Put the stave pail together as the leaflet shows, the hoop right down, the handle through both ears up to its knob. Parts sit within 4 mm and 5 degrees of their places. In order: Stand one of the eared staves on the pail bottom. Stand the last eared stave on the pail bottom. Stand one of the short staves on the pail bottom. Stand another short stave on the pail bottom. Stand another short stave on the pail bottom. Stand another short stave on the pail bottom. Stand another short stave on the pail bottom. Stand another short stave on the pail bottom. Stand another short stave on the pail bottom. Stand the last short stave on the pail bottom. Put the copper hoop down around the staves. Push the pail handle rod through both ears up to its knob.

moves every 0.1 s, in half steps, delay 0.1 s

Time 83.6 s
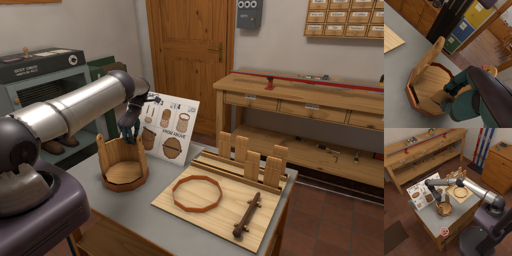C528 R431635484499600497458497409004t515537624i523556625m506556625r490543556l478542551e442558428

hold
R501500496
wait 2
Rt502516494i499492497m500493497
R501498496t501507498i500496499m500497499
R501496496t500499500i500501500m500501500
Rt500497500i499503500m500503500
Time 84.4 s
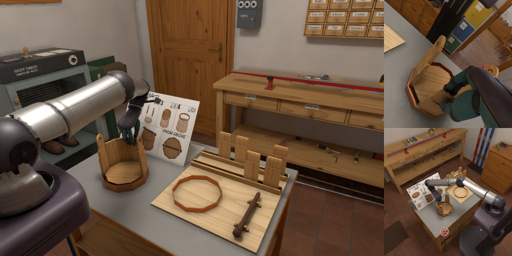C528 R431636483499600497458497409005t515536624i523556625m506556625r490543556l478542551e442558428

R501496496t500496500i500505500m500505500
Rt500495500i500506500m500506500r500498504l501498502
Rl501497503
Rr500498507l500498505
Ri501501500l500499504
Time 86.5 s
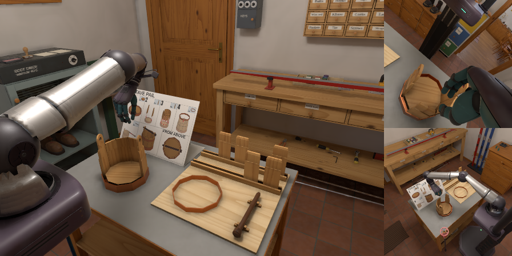C528 R431608483499600497458497409019t515530624i524564625m506564625r490541566l478539559e445543425

B501486500
B501476500
B501476500
B501487500
hold
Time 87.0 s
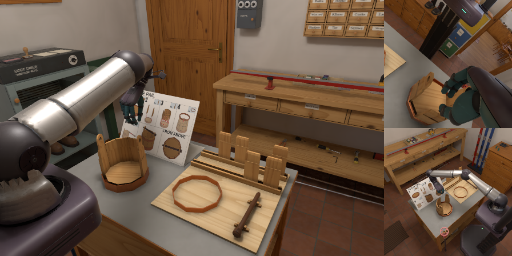C528 R440608478499600497458497410019t515530624i524564625m506564625r490541566l478539559e452542421

hold
hold
hold
hold
hold
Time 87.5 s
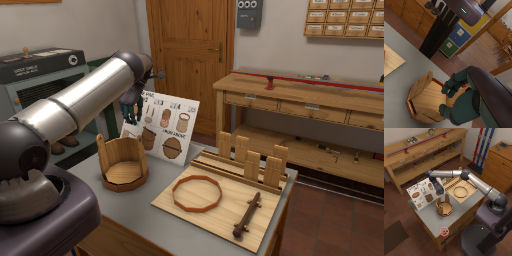C528 R439608479499600497458497409019t515530624i524564625m506564625r490541566l478539559e452543421

hold
hold
R519474491500514500500t500497500i500503500m500503500
R544452484500528500500
R581440474502550501500
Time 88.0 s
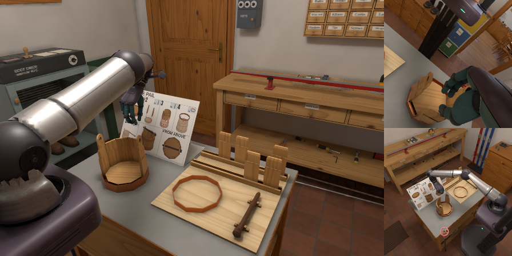C528 R440607479499600497455497411022t515528624i524565625m506565625r490541566l478539559e453542421

R609444464502568501500
R625458460502582501500
R627470461500588500500
R622484464500592500500
R617492464500592500500
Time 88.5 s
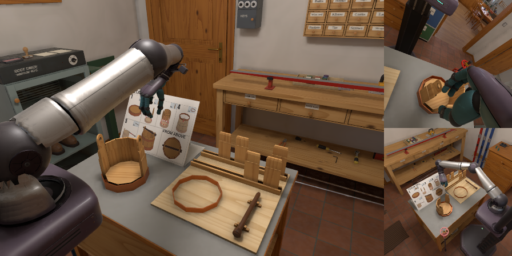C528 R461598473498600498418498442024t515527624i524566625m506567625r490541566l478539559e470534408

R613498465500592500500
R608502466502592501500
R604506469502592501500e565480403
R601508470502592501500e557480402
R597510471500592500500e547480406
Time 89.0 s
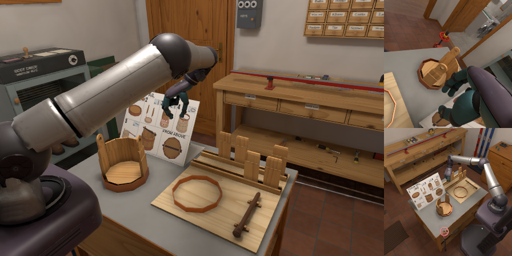C528 R483598466498600499400498502024t515527624i524567625m506567625r490541566l478539559e485529390

R597512471501592498500
R596512473501592498500
R596514473501592498500
R596516473501592498500
R597518471501592498500
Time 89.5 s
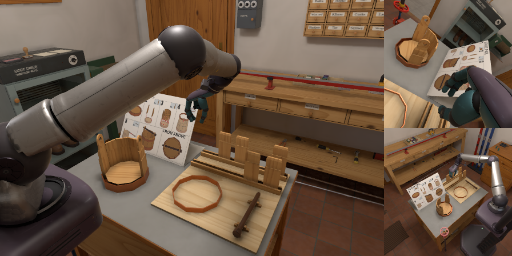C528 R502601461499600500421499561024t515527624i524566625m506567625r490541566l478539559e492524372

R597520471501592498500
R599522471501590498500
R601524470500590500500
R603526471501592498500
R607532470501592498500
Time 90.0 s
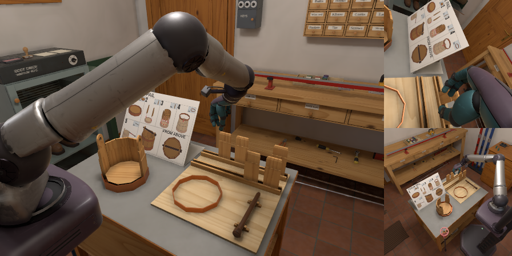C528 R522606455499600500472500596024t515527624i524567625m506567625r490541566l478539559e493518361

R612536467501592498500
R617548466501590498500
R619558467501586498500
R600570474501574498500
R573574478499560498500
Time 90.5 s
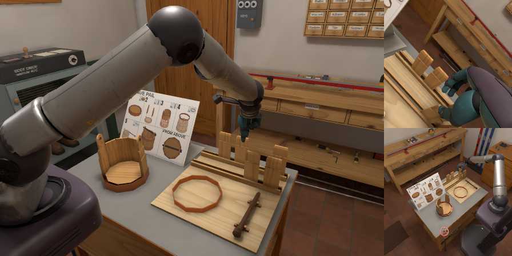C528 R545615449499600500533500594024t515527624i524567625m506567625r490541566l478539559e491516363

R541556487499538498500
R519532493
hold
hold
hold
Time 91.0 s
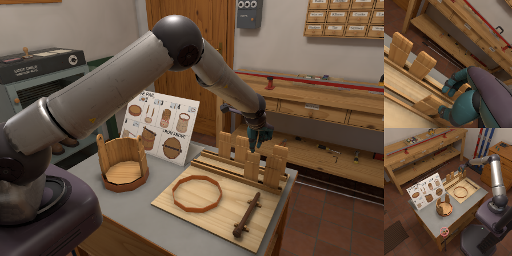C528 R552624447500600500553500585024t515527624i524567625m506567625r490541566l478539559e491520370

hold
hold
hold
R496498501
R495498503
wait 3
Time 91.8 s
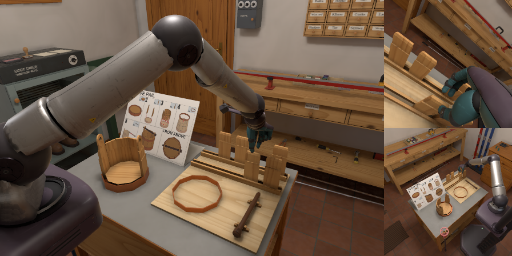C528 R552624447500600500552500585024t515527624i524567625m506567625r490541566l478539559e490520371

hold
R499520498t501502500i500499500m500499500
R499540498500502500500t501508498i499497499m500497499r500500499l501501499
R499552498t500504500i500496500m500496500r500500501l501500500
R499550498t500502501m500496501r500500501
R497536497i500497501m500497501l500500501
